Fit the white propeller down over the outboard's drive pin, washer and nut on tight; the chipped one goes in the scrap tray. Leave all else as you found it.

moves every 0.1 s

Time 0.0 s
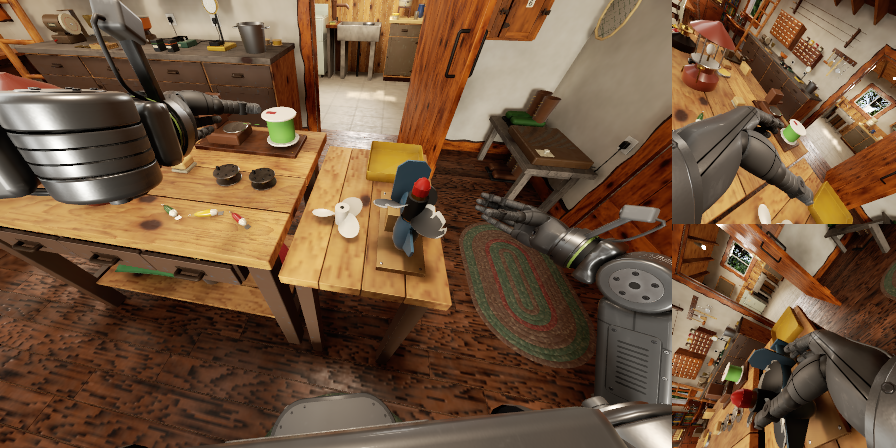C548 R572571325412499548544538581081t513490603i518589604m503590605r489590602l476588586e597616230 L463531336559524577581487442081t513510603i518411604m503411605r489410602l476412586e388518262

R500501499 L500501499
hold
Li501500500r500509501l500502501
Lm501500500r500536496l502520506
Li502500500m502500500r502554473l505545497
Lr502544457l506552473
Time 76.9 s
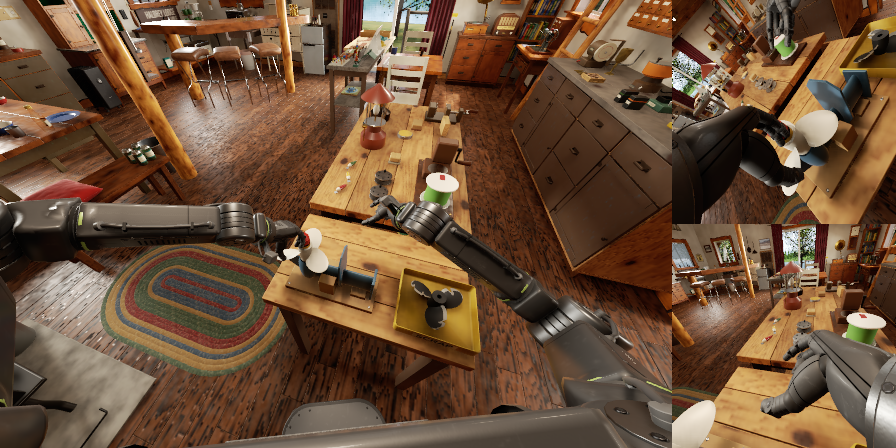C548 R524611359435570528540500592040t513503604i513575605m505537562r492534555l482533550e597599276 L471622336500600500437500422040t513489605i520432605m507440604r492466555l482467550e393549284

L493504528i500499500m497495501e516499514
L505503525i500493500m499495501e521499518
L516503518i501490501m500496501e527500522
L522502507i502489500
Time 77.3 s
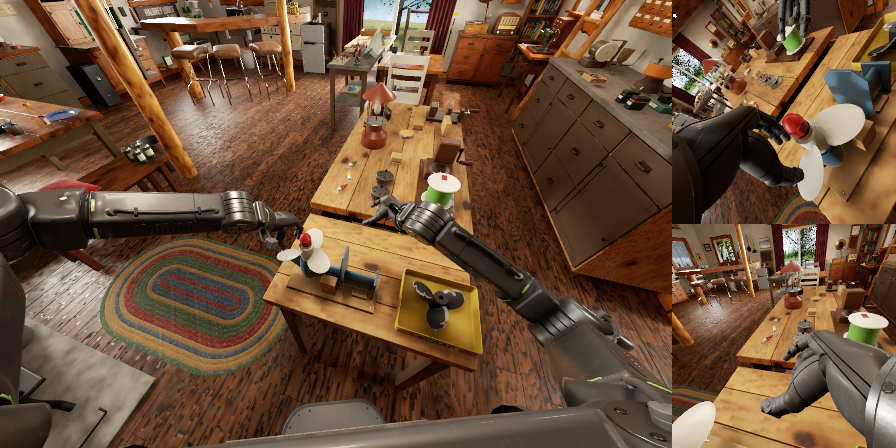C548 R525611359435571528540500592040t513503604i513575605m505537562r492534555l482533550e599599274 L470622344501600500438500422040t512489605i519439605m504435605r492466555l482467550e398548286

L523501495i502491500
L521500485i502494500m501499500
L518499480i501498500
L513500478i500502500
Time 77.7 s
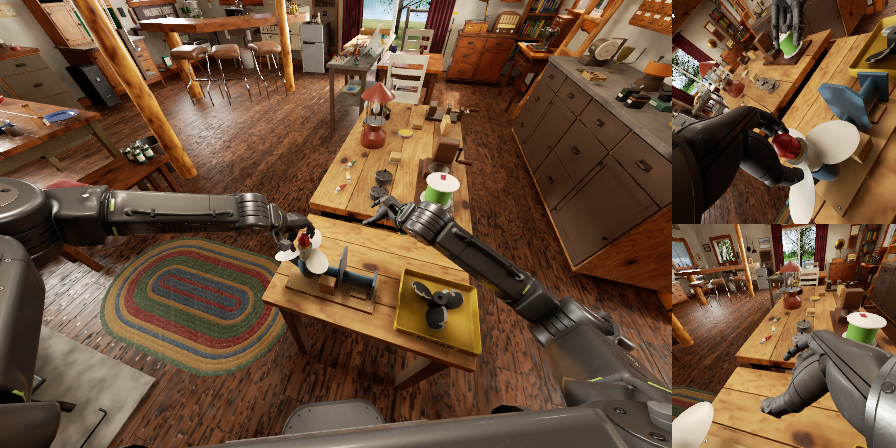C549 R525611358435570528540500592040t513503604i513575605m505537562r492534555l482533550e598599274 L477622342500600500438500422048t512489605i521427605m505429606r492466555l482467550e400548288

L505501475i499505500
L495501475m500506499
L485501479m500508499
L477501488i500501500m499510499
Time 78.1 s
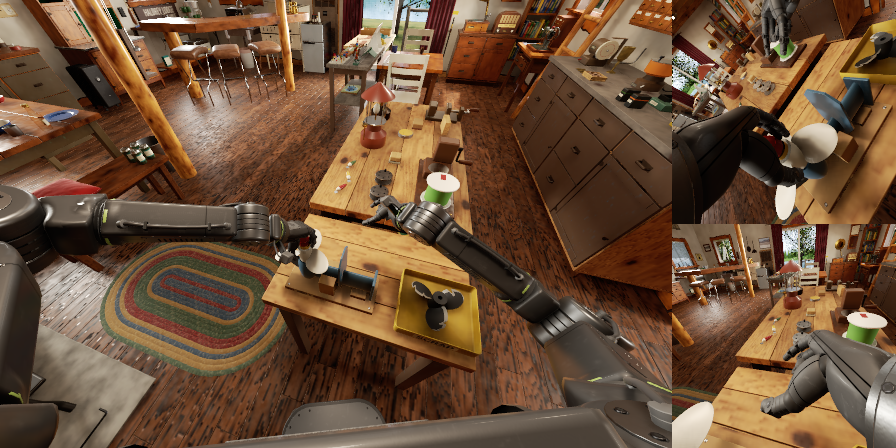C549 R524611358435570528540500592040t513503604i513575605m505537562r492534555l482533550e598599274 L478622335500600500438500422047t512489605i520432605m507426606r492466555l482467550e397550286

L472501499m499511498
L472501510m498509498e497494497
L475503519m497504499e504493503
L483504525m497498501e512494510
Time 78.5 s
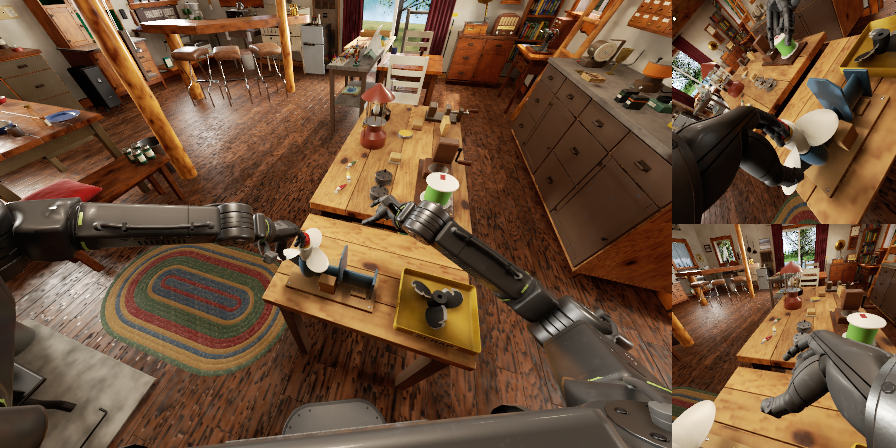C548 R524611359435571528540500592040t513503604i513575605m505537562r492534555l482533550e598599276 L471622337500600500437501422039t512489605i520434605m506441603r492466555l482467550e394548284

L494503527m498495502e516496514
L505503525i500492500m500495501e523497519
L516502519i500488501m500495501
L522502508i501486501
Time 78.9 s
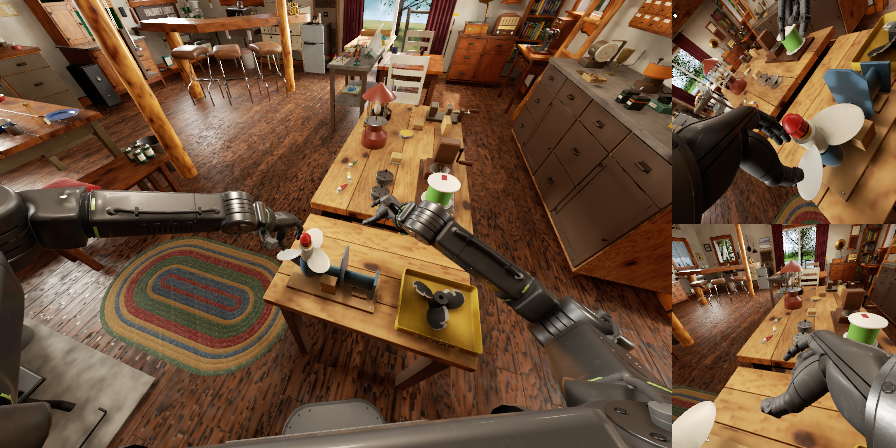C548 R525611359435571528540500592040t513503604i513575605m505537562r492534555l482533550e599599275 L471622344501600500438500422040t512489605i518438605m505434605r492466555l482467550e399547286

L523501496i502488500m500498500
L521500485
L518499480i501501500
L512500477i500505500
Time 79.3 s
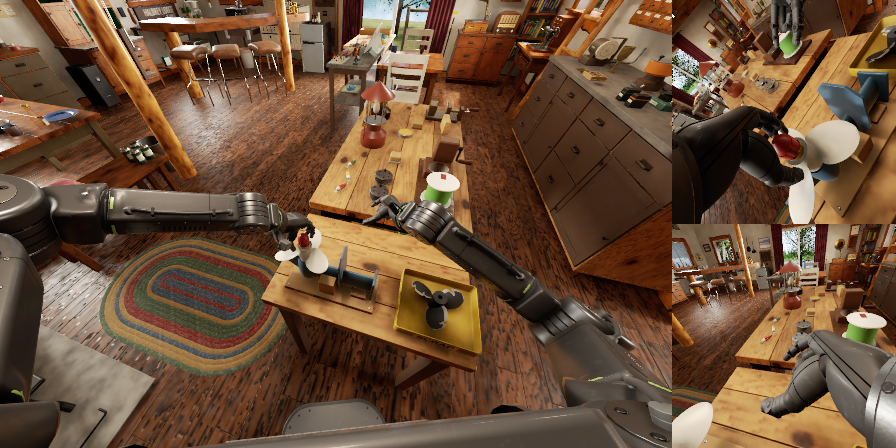C549 R525611358435570528540500592040t513503604i513575605m505537562r492534555l482533550e598599274 L477622342500600500438500422047t512489605i520427605m505431605r492466555l482467550e401547288

L505501475m501503500
L495502476m501506500
L484502479m501508499
L477501488i500501500m500510499
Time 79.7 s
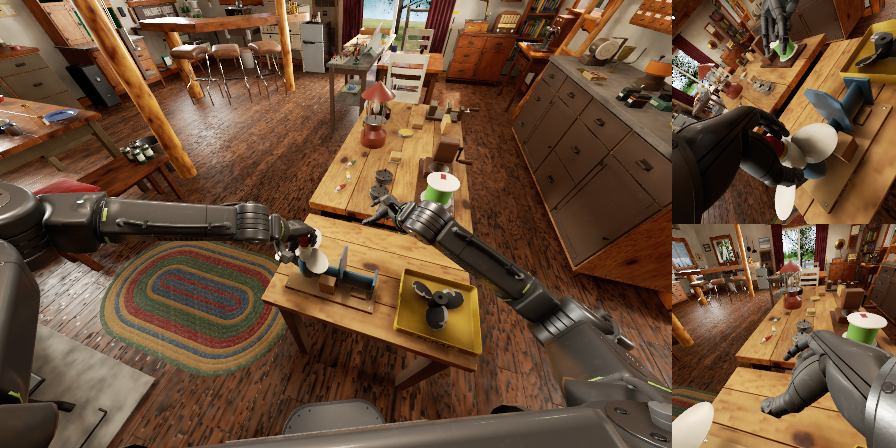C549 R524611358435570528540500592040t513503604i513575605m505537562r492534555l482533550e598599274 L478622335500600500438500422047t512489605i520432605m507426606r492466555l482467550e398549286

L472501499m499511499
L473502510m498509499e498494498
L475503519e504492503
L482504525m497498501
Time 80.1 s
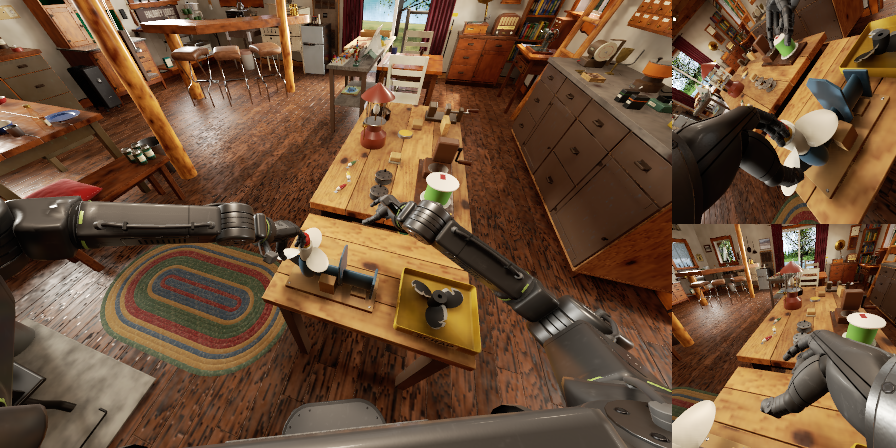C548 R524610359435570528540500592040t513503604i513575605m505537562r492534555l482533550e598599276 L471622337500600501437501422038t512489605i520434605m507442603r492466555l482467550e394548284

L492504528m498494501
L504503526i499492501m499494501
L516502519i500488501
L524502510i501486501m500497501
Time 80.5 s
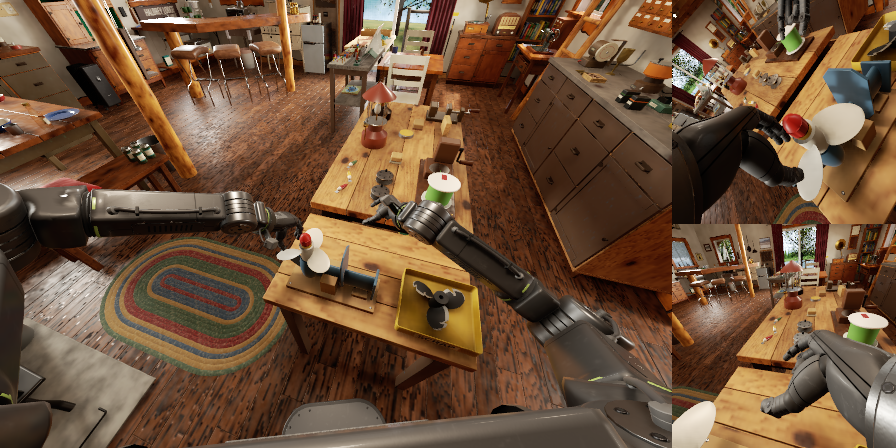C549 R525611359435571528540500592040t513503604i513575605m505537562r492534555l482533550e599599274 L471623344500600500438500422040t512489605i518437605m505434605r492466555l482467550e399547286

L528501502i502489500
L524500497i502494500
L514500496i501502500
Li500505500
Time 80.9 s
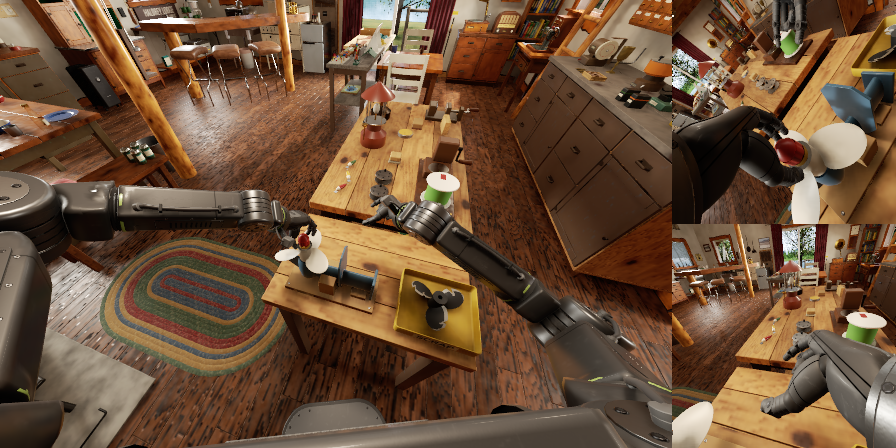C549 R525611358435570528540500592040t513503604i513575605m505537562r492534555l482533550e598599274 L478623345500600500438500422046t512489605i520427605m505433606r492466555l482467550e403548290

hold
hold
hold
hold
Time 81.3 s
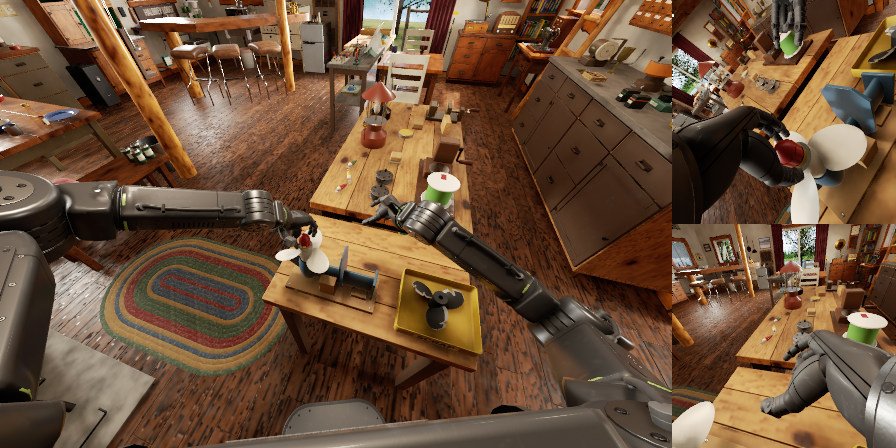C549 R525611358435571528540500592040t513503604i513575605m505537562r492534555l482533550e598599274 L479623345500600500438500422044t512489605i520432605m505433606r492466555l482467550e404548290

L499500497
L500500492
L502500482
L502500473e498502499
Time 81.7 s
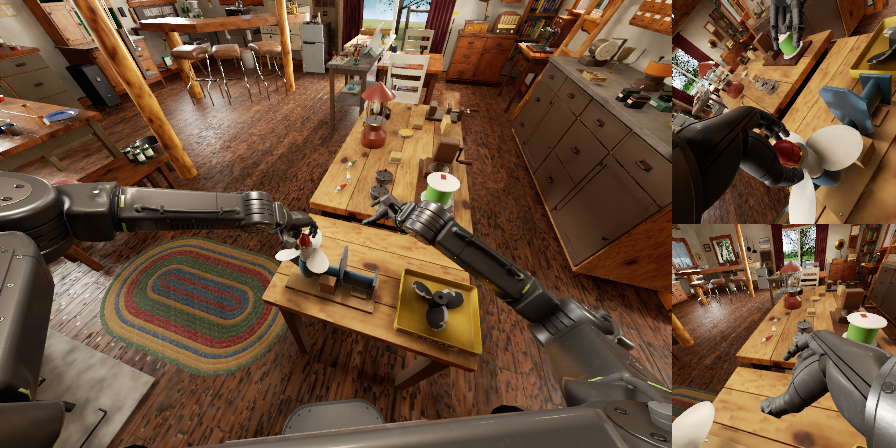C549 R525611358435571528540500592040t513503604i513575605m505537562r492534555l482533550e598599274 L479623343500600500438500422044t512489605i520432605m505433606r492466555l482467550e403548290

L499501470e495502497
R499500498 L492501473e493502495
L483502478m501505499e491501493
L476502488m500508498e490498492
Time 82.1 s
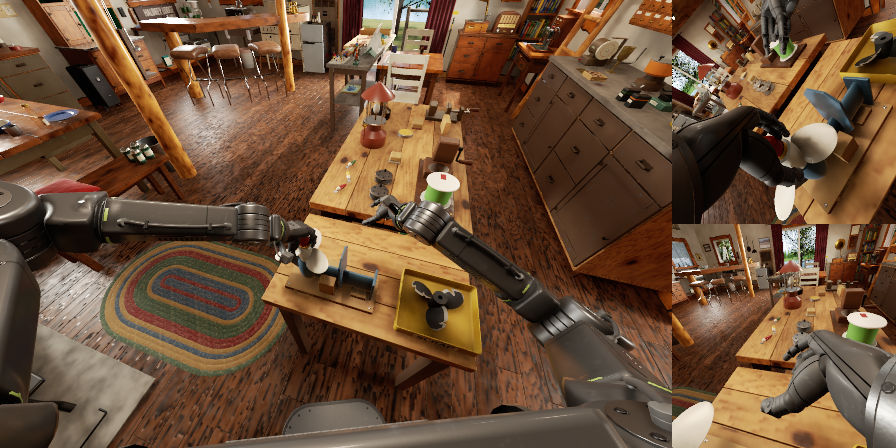C549 R524611358435570528540500592040t513503604i513575605m505537562r492534555l482533550e598599274 L479623336500600500438500422047t512489605i520432605m506426606r492466555l482467550e398549286

L472501499m499510498e493496494
L473501510m497509498e498494498
L475502519e504494503
L482504526e511495509
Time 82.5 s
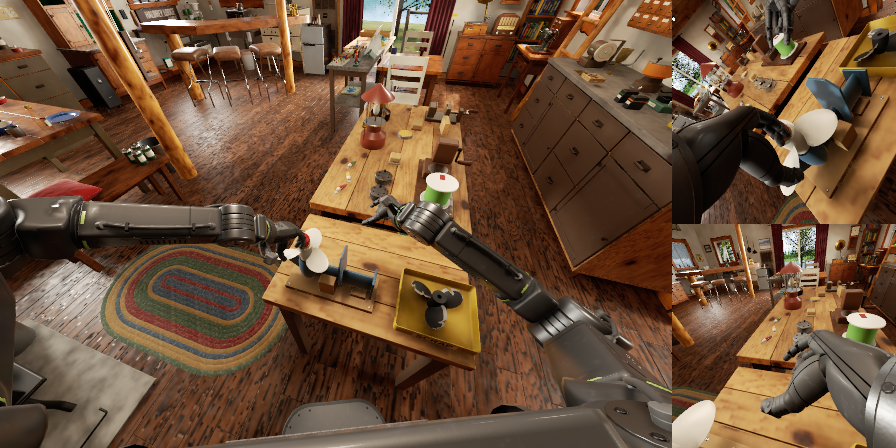C548 R524611359435570528540500592040t513503604i513575605m505537562r492534555l482533550e598599276 L471623337500600501437501422039t512489605i520434605m506441603r492466555l482467550e394548285

L493504528m498494502
L505503525m499495502
L516502519i500489501
L524502510i501487501m501497501
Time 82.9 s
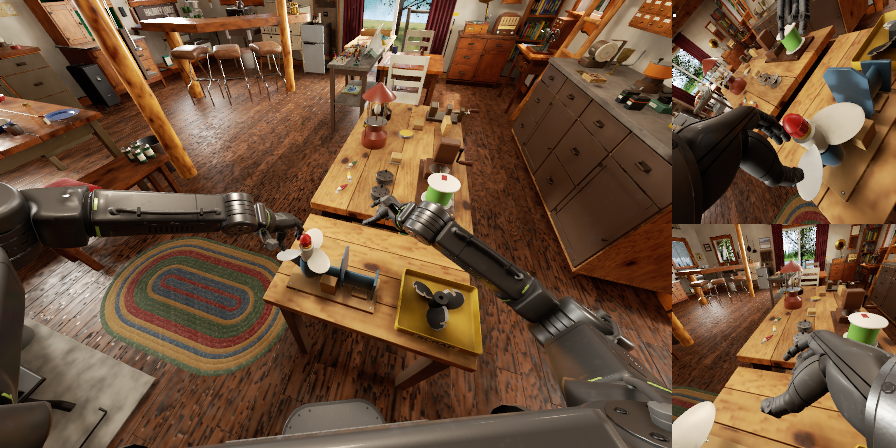C549 R525611359435571528540500592040t513503604i513575605m505537562r492534555l482533550e599599274 L471623344500600500438500422040t512489605i518437605m505434605r492466555l482467550e399547286

L528501502i502489500
L524500496
L514499496i501502500
L505500497i500505501
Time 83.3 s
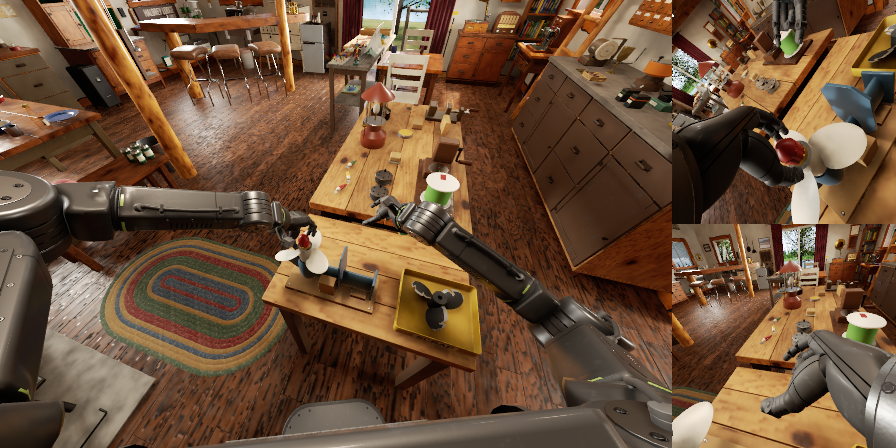C549 R525611358435570528540500592040t513503604i513575605m505537562r492534555l482533550e598599274 L478623345500600500438500422046t512489605i520427605m506432606r492466555l482467550e403548290

Li500505501
Li500503500
hold
L500500496
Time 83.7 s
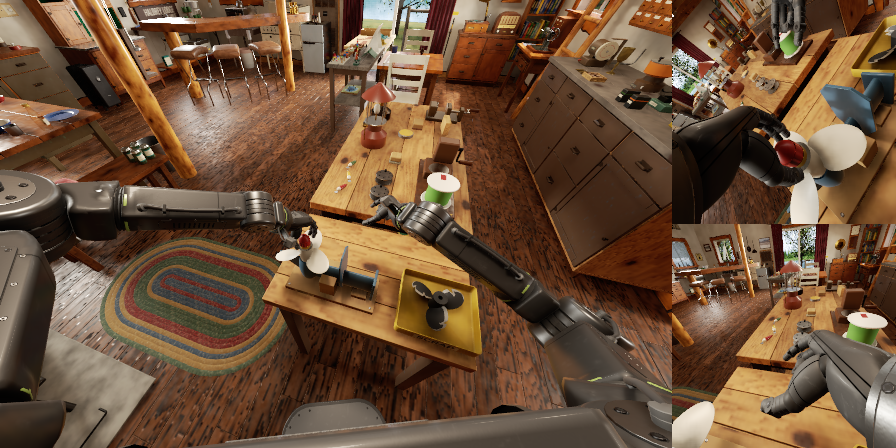C549 R525611358435571528540500592040t513503604i513575605m505537562r492534555l482533550e598599274 L479623345500600500438500422044t512489605i520433606m506432606r492466555l482467550e404548290

L501500487
L502501477
L500501471e497502498
L496501471e494503496
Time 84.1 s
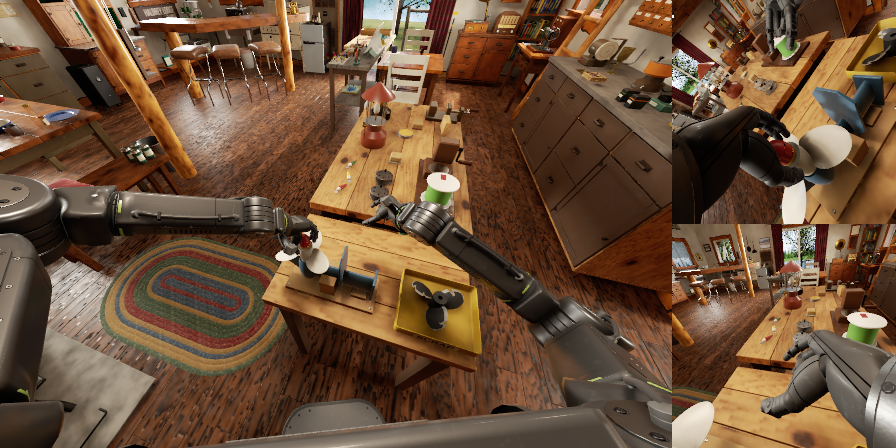C549 R525611358435571528540500592040t513503604i513575605m505537562r492534555l482533550e598599274 L480623340500600500438500422045t512489605i520433606m506429606r492466555l482467550e402548289

L488501476e492501494
L482501481m499507499e489498492
L482501483m498509499
L489501485m497510498
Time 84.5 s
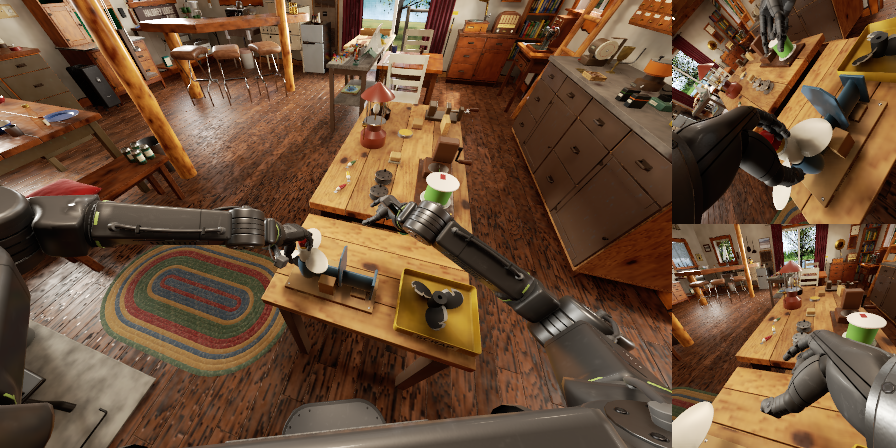C549 R524611358435570528540500592040t513503604i513575605m505537562r492534555l482533550e597599274 L476623333500600500437500422045t512489605i520433606m507430606r492466555l482467550e396548285

L504501494
L518501505m499503499
L523500518500500500500m500498501
L518500527
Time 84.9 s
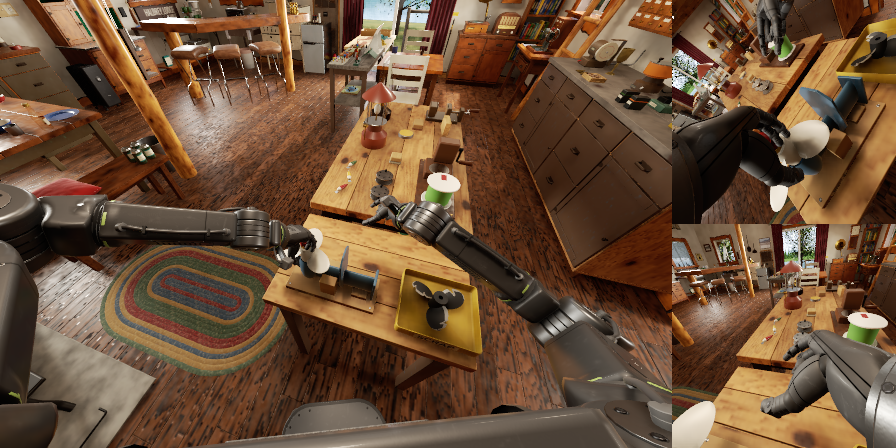C549 R525611359435571528540500592040t513503604i513575605m505537562r492534555l482533550e599599274 L480624334500600500438500422042t512489605i520433606m505436604r492466555l482467550e400549288

L503500531m501496501
L490500530e517494511
L487500520
L491499510
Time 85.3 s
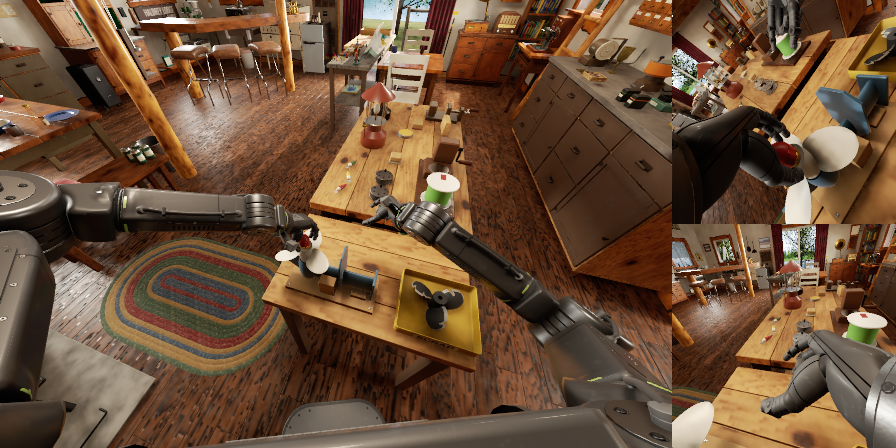C549 R525611358435571528540500592040t513503604i513575605m505537562r492534555l482533550e598599274 L479624344500600500438500422043t512489605i520433606m506433605r492466555l482467550e404547290

hold
hold
hold
L499501498
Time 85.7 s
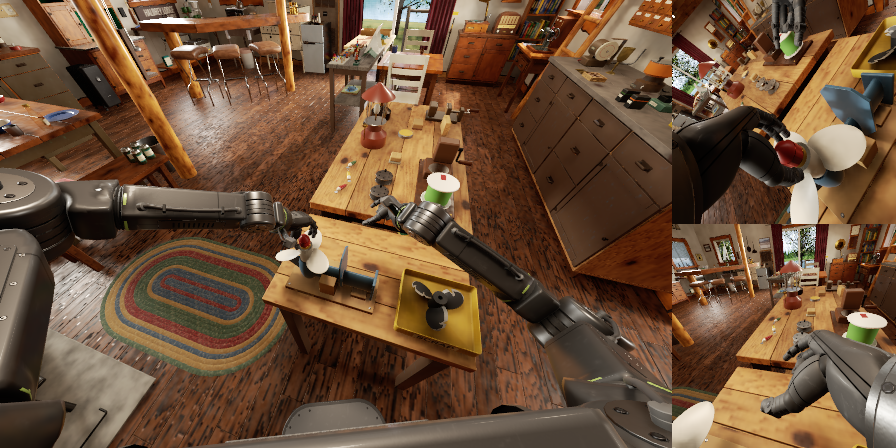C549 R525611358435570528540500592040t513503604i513575605m505537562r492534555l482533550e598599274 L479623345500600500438500422043t512489605i520433606m506433605r492466555l482467550e404547290

L499501498500492500500t500495500i500505500m500505500
L499502497500477500500
L499501497500463500500t500495500i500505500m500505500
L499500498501455500500t500495500i500506500m500505500e520516513
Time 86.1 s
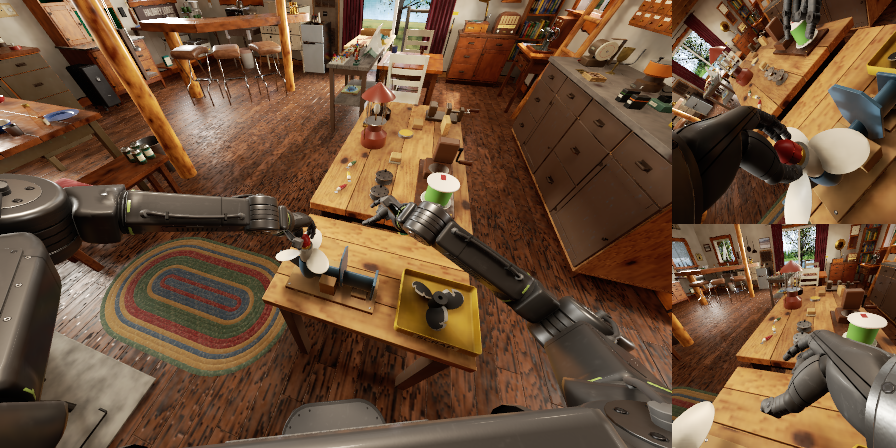C549 R525611358435571528540500592040t513503604i513575605m505537562r492534555l482533550e598599274 L479624345500600499455499411034t512485605i520438606m506437605r492466555l482467550e404550291

L499499499501452500500t500495500i500506500m500505500
L499499499501451500500t500495500i500506500m500502500e532508518
L499500499501459500500t500495500i499501500m500499500e534502518
Lt501492498i499505499m500504499
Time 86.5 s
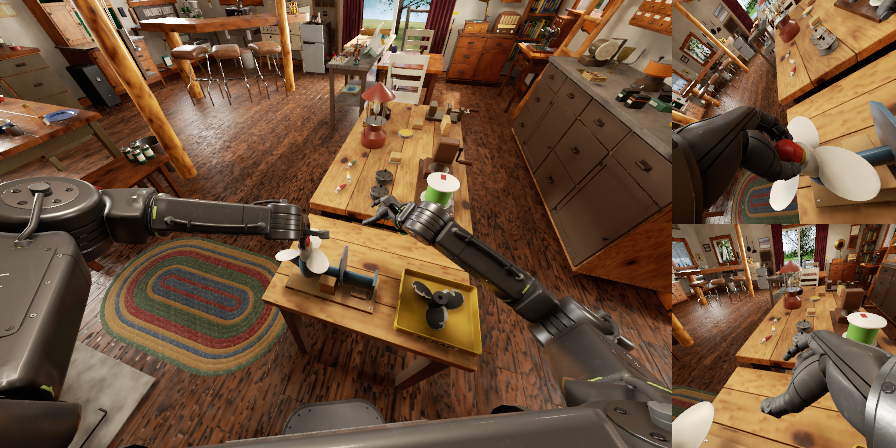C549 R525611358435571528540500592040t513503604i513575605m505537562r492534555l482533550e598599274 L479624345501600500507500400028t512481605i521442606m506440606r492466555l482467550e411553295

Lt503480494i498511497m499511497r500500498l500500498e520496509
L498501498500496500500t503476492i498513496m499513496
Lm499511496r500500497l501500498
Lt503477492i498514496m500512496l501499498
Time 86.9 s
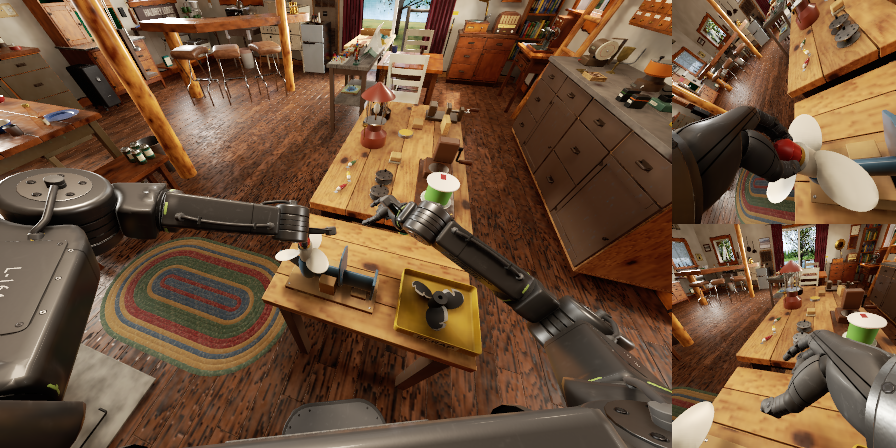C549 R524611358435571528540500592040t513503604i513575605m505537562r492534555l482533550e598599274 L479624345501600500517500401024t512479604i520443605m505441605r492466553l482467548e414551296

Lt503474490i498515495m500514495r500500498
Lt504471488i498516494m500515494r500500498l500500498
L498500498500502500500t503477492i498513496m499512496r500500498l500500498
L498500498500509500500t503474491i498515496m499513495r500500498
L498500498500517500500t503471489i498516495m499515494r500500498l500500498
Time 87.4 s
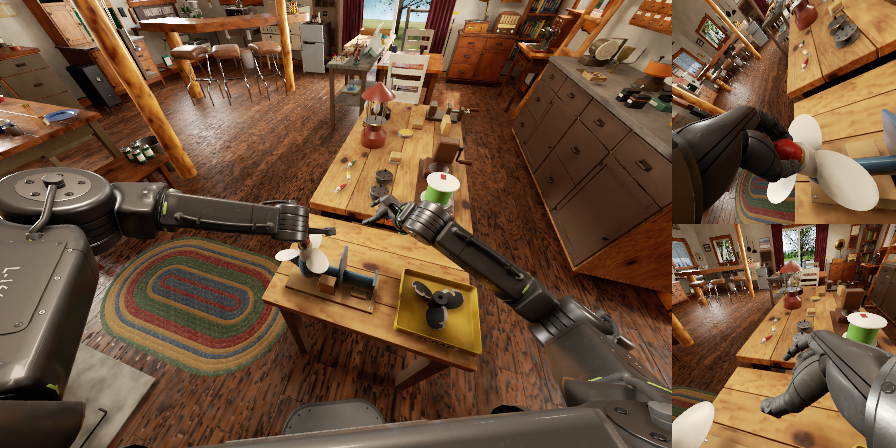C549 R524611358435570528540500592040t513503604i513575605m505537562r492534555l482533550e598599274 L479624345500600500514500401024t513479604i520443605m505442605r492466550l482466545e413551296

L498500498500522500500t503468487i497518494m500516494r500500498e494496497
L498500498500525500500t502471489i497516495m500514495r500499498l500499498
L499500498500526500500t502468487i497518494m499516494
L499500498500527500500
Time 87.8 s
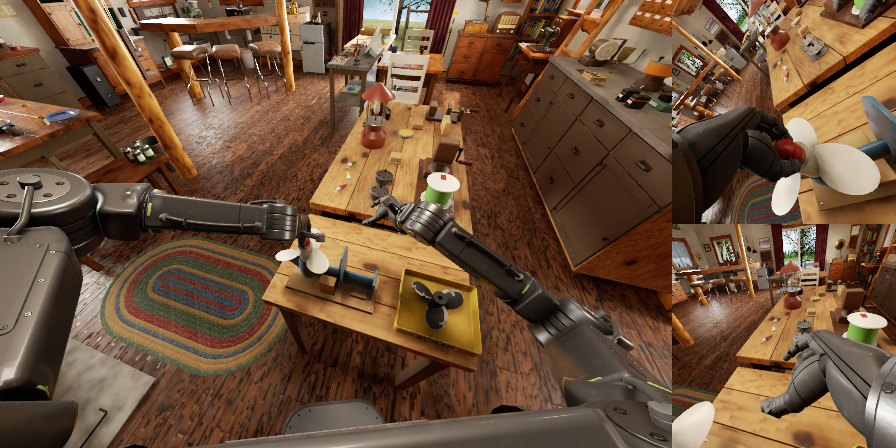C549 R525611358435570528540500592040t513503604i513575605m505537562r492534555l482533550e598599274 L479624345500600500488500401024t514479604i520443606m505442605r492466548l482466543e409550294

L499500498500527500500r500499499
L498500498501527500500e499494499
L498500498501526500500
L498500498500526499500t500471489i498516495m501513495r499499499
